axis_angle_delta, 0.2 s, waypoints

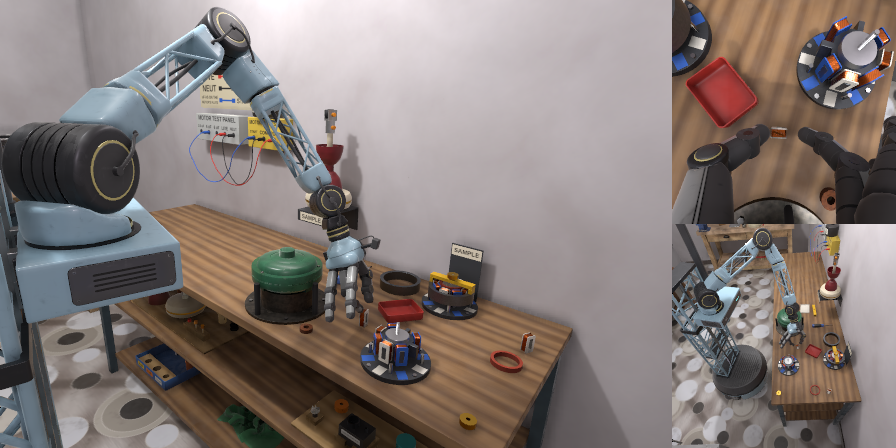R 657 -2 79, 18 -38 -91, -90 -44 1, 38, tips 0 -32 176, 30 124 157, 0 29 178, -30 124 157. Base. Camera 13 -741 583, 57 77 -29, 81 -59 3

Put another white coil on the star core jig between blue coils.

position: 0.5 -0.1 -0.7; rotation: -0.02 0.01 1.00 0.7; gripper: 3.8; thumb: 0.0 0.0 0.0; index: 0.0 0.0 0.0; middle: 0.0 0.0 0.0; ring: 0.0 0.1 0.0
base: 0.0 0.0 0.0
